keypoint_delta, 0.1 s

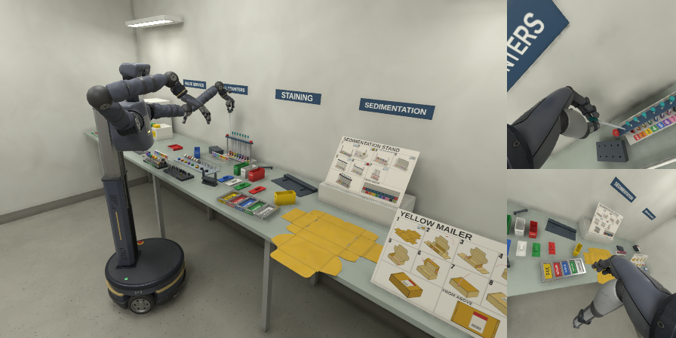R -276 281 1374, 0 100 0, 99 0 14, 96, tips 15 -12 123, 21 106 124, 4 106 125, -13 107 122, -28 104 102. L -181 378 2282, -3 100 1, -68 -2 -73, 4, tips 14 -35 125, 23 -53 125, 5 -56 126, -10 -41 61, -21 -40 55. Base. Camera 777, 1 36 93, 100 -2 0

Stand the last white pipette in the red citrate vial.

R500500500t500500500 L500503499503500504497500498t501495499i500502499m500502499r500500500l500500500 B500500500
